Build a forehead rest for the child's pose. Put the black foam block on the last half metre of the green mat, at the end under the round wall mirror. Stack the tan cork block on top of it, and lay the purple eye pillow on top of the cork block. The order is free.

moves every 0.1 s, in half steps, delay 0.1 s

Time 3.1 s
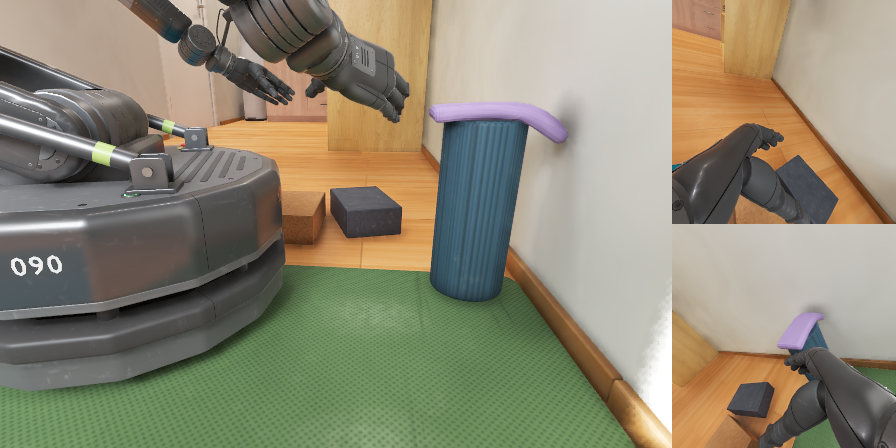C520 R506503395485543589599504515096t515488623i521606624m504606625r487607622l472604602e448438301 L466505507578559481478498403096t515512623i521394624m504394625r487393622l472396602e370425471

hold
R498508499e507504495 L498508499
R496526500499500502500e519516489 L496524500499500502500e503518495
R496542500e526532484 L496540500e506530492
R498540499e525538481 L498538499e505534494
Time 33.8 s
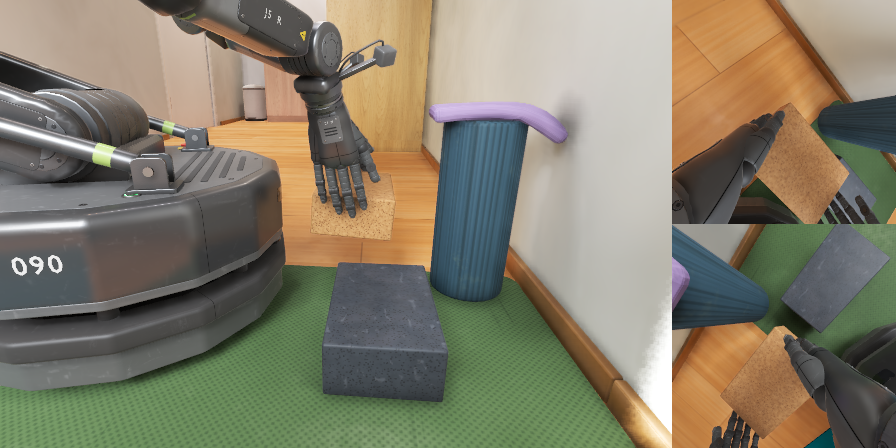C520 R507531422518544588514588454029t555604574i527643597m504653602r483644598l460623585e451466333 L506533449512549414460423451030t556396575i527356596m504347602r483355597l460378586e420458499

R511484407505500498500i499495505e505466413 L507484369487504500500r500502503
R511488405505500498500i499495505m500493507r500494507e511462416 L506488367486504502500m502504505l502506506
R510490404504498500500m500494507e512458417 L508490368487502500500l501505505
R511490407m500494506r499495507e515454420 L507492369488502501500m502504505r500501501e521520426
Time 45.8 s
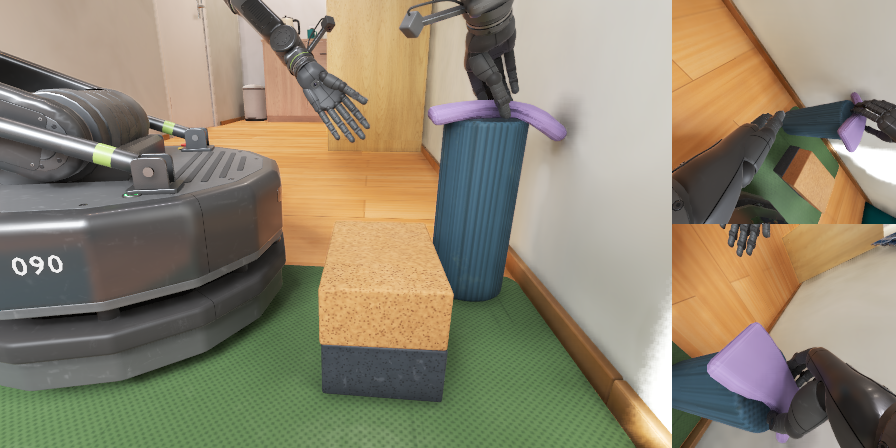C520 R566509410545589496511499599050t515517624i520582625m504582625r488579622l472580609e517434321 L501508454519525405438429468030t556396575i527357597m505346602r482356598l461377586e427432531

Rt500505500r500495500l500496500
Rt500502500m500496500r500495500l500496500
Rm500497500l500496500
Rt500501500r500497500
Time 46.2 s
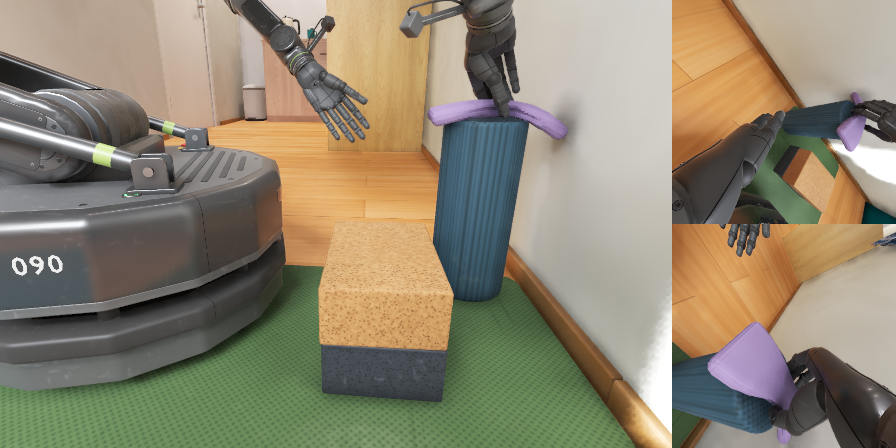C520 R566509410545589496511499599044t515520624i521579625m504578625r488574622l472576609e517434321 L501508454519525405438429468030t556396575i527357597m505346602r482356598l461377586e427432531

R499496497t500499500i500497500
R497476496r500498500l500499500
R496454496
R494434499
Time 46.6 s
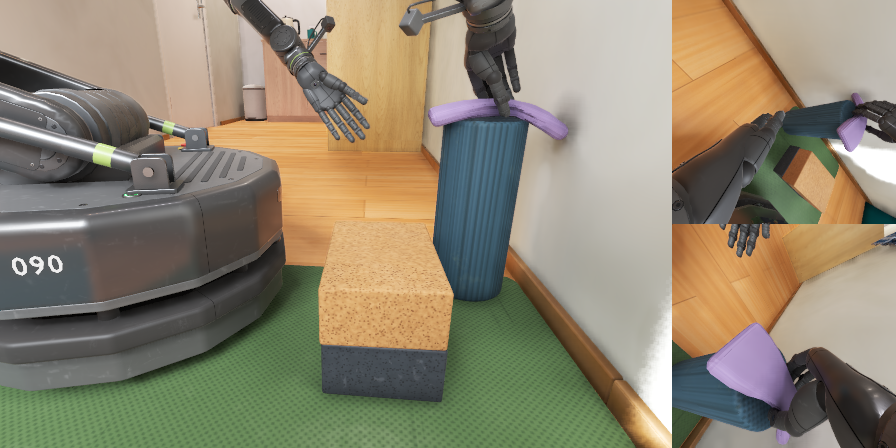C520 R565507409544589495511500599045t516517624i521577625m504578625r488573622l472574609e517433319 L501508454519525405438429468030t556396575i527357597m505346602r482356598l461377586e427432531

R491426500
R489432499t499501500
R492444498i500499500
R494466499
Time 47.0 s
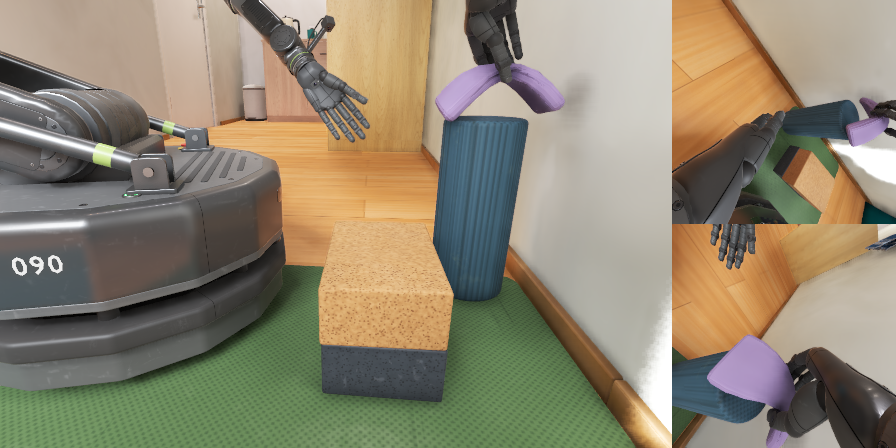C520 R564495409545589495511500599046t516516624i521577625m504577625r488572622l472574609e518428316 L501508454519525405438429468030t556396575i527357597m505346602r482356598l461377586e427432531

hold
hold
hold
hold
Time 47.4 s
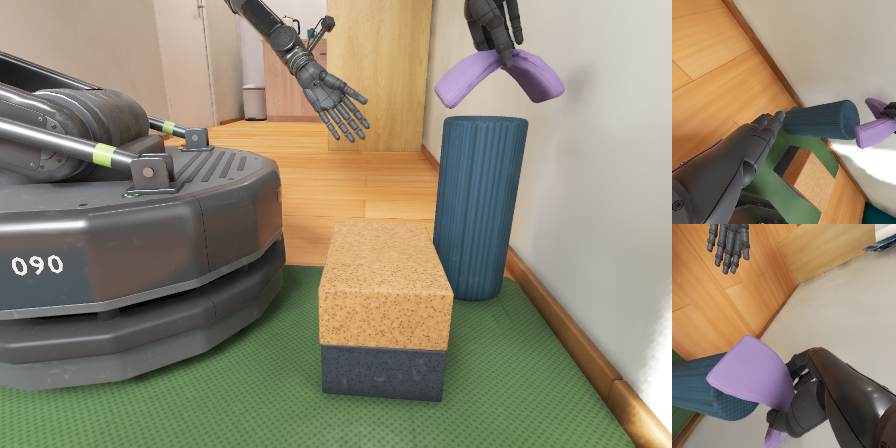C520 R563491409545589495511500599047t516515624i521577625m504577625r488572622l472574609e519427315 L501508454519525405438429468030t556396575i527357597m505346602r482356598l461377586e427432531

hold
hold
hold
hold
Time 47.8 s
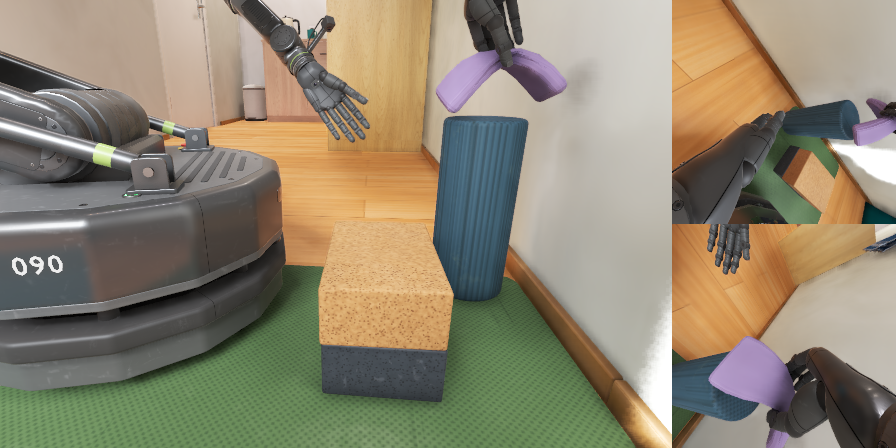C520 R563491409545589495511500599047t516515624i521577625m504577625r488572622l472574609e519427315 L501508454519525405438429468030t556396575i527357597m505346602r482356598l461377586e427432531

hold
hold
hold
hold
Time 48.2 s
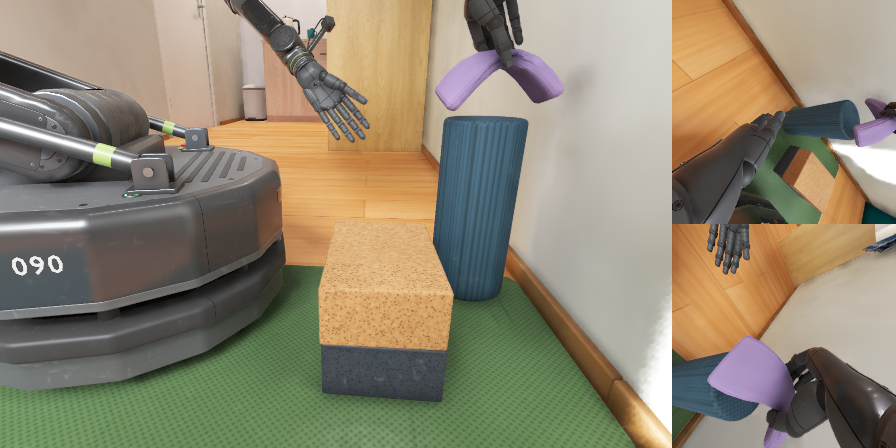C520 R563491409545589495511500599047t516515624i521577625m504577625r488572622l472574609e519427315 L501508454519525405438429468030t556396575i527357597m505346602r482356598l461377586e427432531

hold
hold
R483496489498510499500
R467498477498520499500e475518483
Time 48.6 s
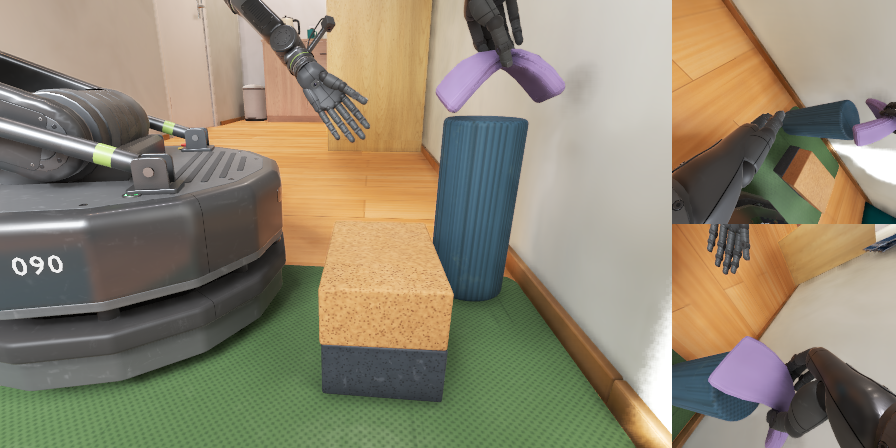C520 R563491409545589495511500599047t516515624i521577625m504577625r488572622l472574609e519427315 L501508454519525405438429468030t556396575i527357597m505346602r482356598l461377586e427432531

R453498468499524497500e464524478
R451498464499528497500e461526476
R448502465498528499500t500496500i500504500m500504500r500509500l501507500
R448502465498528499500t500496500
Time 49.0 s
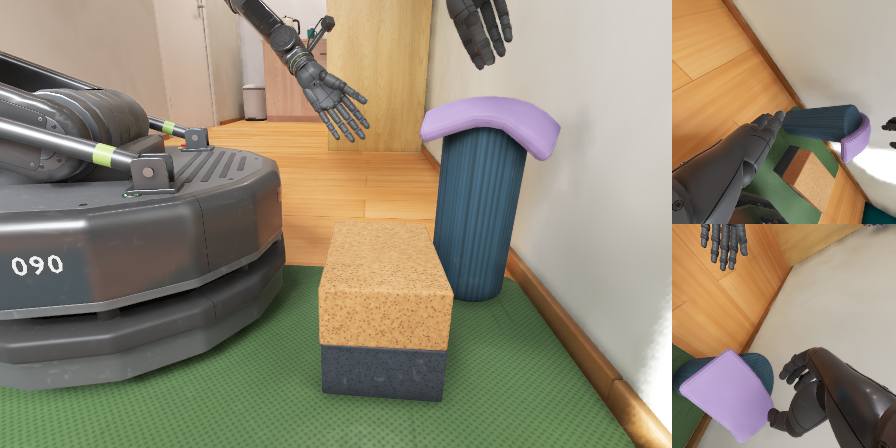C520 R552491401543589485532501595045t515517624i521577625m504577625r488573622l472575609e510433310 L501508454519525405438429468030t556396575i527357597m505346602r482356598l461377586e427432531

R451502464499528497500l500507500
R449502463498528499500l500504500
R450504466498528499500
R452506467496528498500
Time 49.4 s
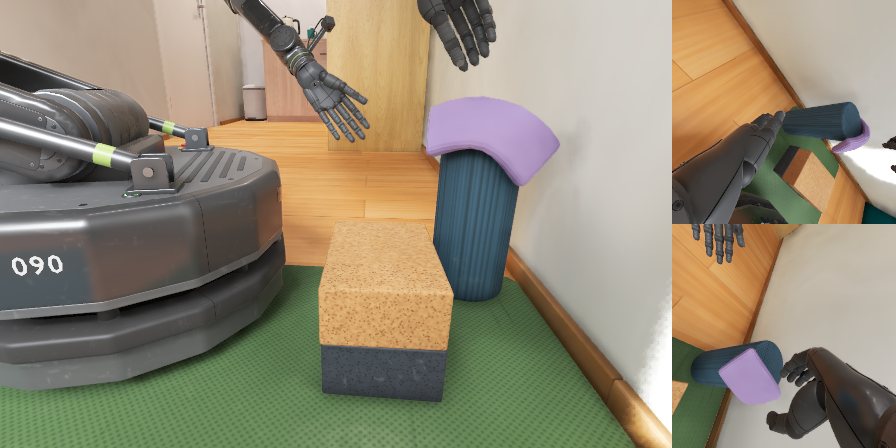C520 R543491394541588477548501588052t515513624i521580625m504580625r488581622l473582609e503437307 L501508454519525405438429468030t556396575i527357597m505346602r482356598l461377586e427432531

R455510469496528498500
R458512472498530499500e472522502
R460518473498530499500e474524507
R463524475496528498500e473526509
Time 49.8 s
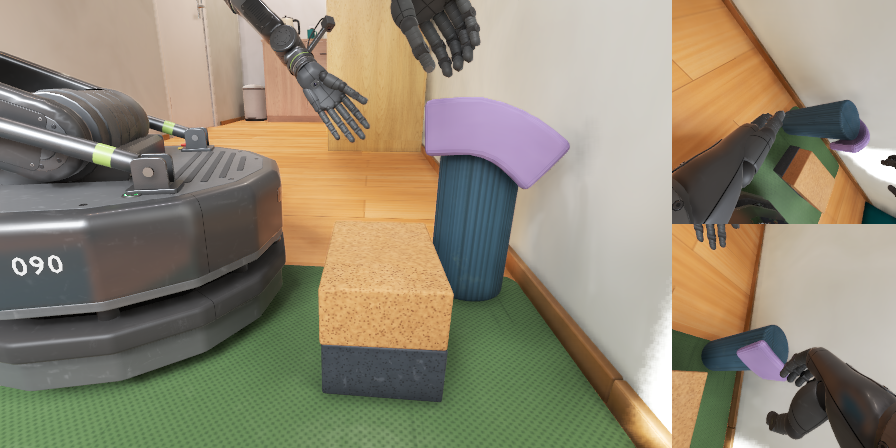C520 R533495387535588466568502574052t515513624i521580625m504581625r488581622l473583609e495443306 L501508454519525405438429468030t556396575i527357597m505346602r482356598l461377586e427432531

R464530478496528498500
R470532480499530497500
R473538482499530497500
R474542485498530499500
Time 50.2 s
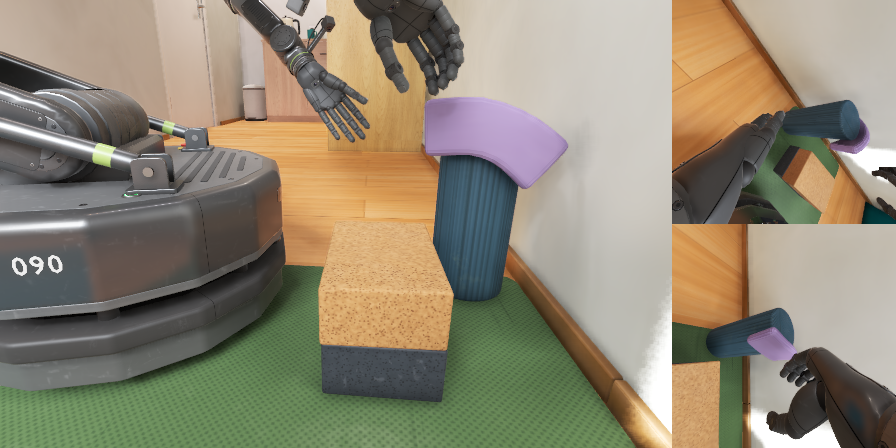C520 R526502382528587459582501558052t515513624i521580625m504581625r488581622l473583609e488449309 L501508454519525405438429468030t556396575i527357597m505346602r482356598l461377586e427432531

R478548487498528499500
R479550488498528499500e478526527
R481554488498530499500e480526532
R485556490498530499500e479526534
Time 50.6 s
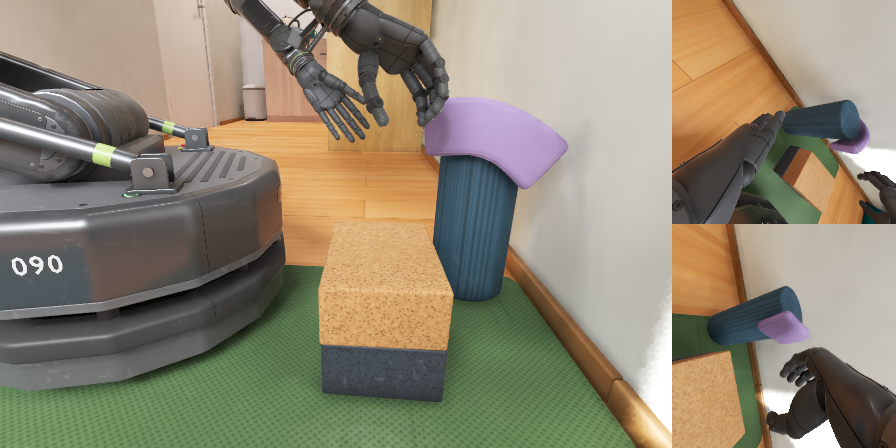C520 R521513379518586453592502539052t515513624i521580625m504581625r488581622l473583609e483455315 L501508454519525405438429468030t556396575i527357597m505346602r482356598l461377586e427432531

R485558490497530496500e475526537
R485558490499530497500e475526537
R485556490498528499500e478522536
R486558488498526499500e480520535
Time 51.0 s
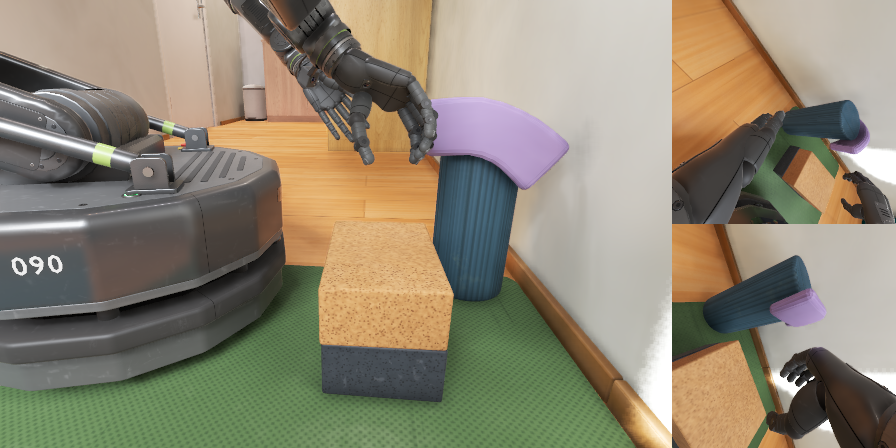C520 R518525377509585448598501518052t515513624i521580625m504581625r488581622l473583609e478460322 L501508454519525405438429468030t556396575i527357597m505346602r482356598l461377586e427432531

R487554487499522497500e484514528
R490552484501514498500
R495542484500506500500
R497536483500502500500
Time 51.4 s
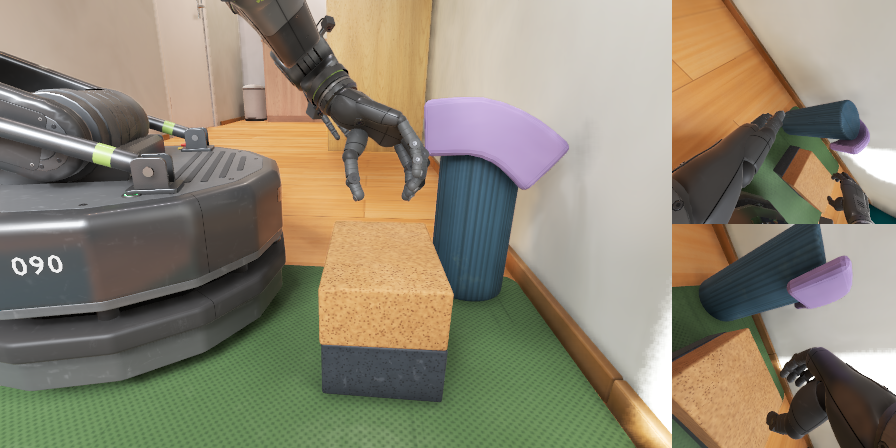C520 R516535374504585447600500507052t515513624i521580625m504581625r488581622l473583609e475462326 L501508454519525405438429468030t556396575i527357597m505346602r482356598l461377586e427432531

R498532486
R497530487
R498530490
R500530491
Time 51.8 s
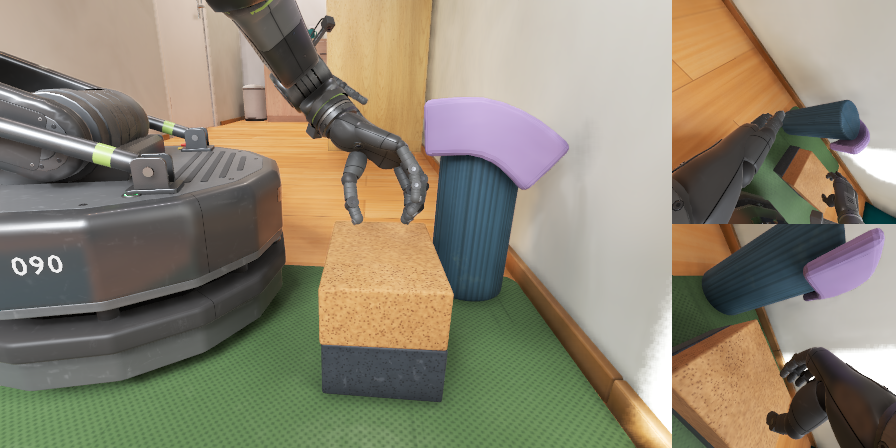C520 R515543371503585447600500507052t515513624i521580625m504581625r488581622l473583609e473463327 L501508454519525405438429468030t556396575i527357597m505346602r482356598l461377586e427432531

R499528493
R499526493
R500516496
hold
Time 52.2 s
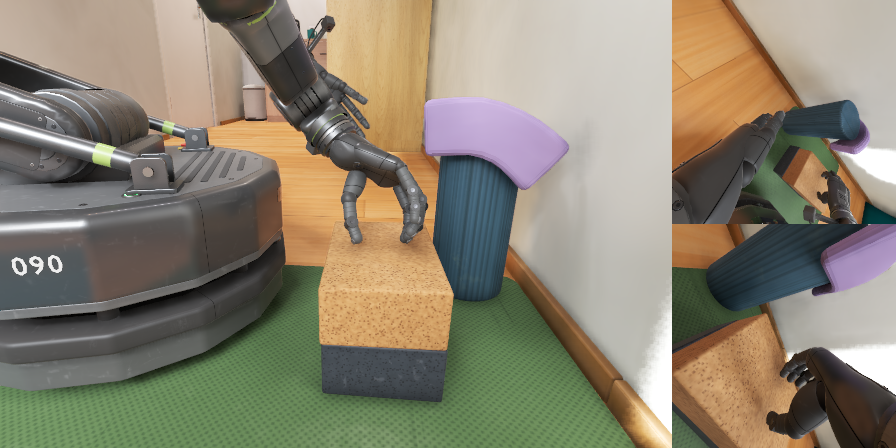C520 R515549370503585447600500507052t515513624i521580625m504581625r488581622l473583609e473463329 L501508454519525405438429468030t556396575i527357597m505346602r482356598l461377586e427432531

hold
hold
R504478502504492502500
R508456506507482504500e515482456
R512436508510472503500e523472440
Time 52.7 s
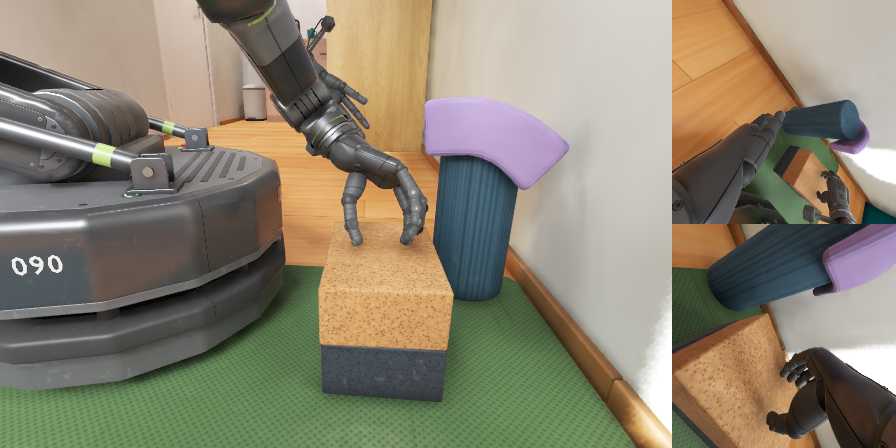C520 R516548370504585448600501509052t515513624i521580625m504581625r488581622l473583609e473463328 L501508454519525405438429468030t556396575i527357597m505346602r482356598l461377586e427432531

R513426509512466504500
R513422509513464506500
R517418511513464506500
R517420511513464504500
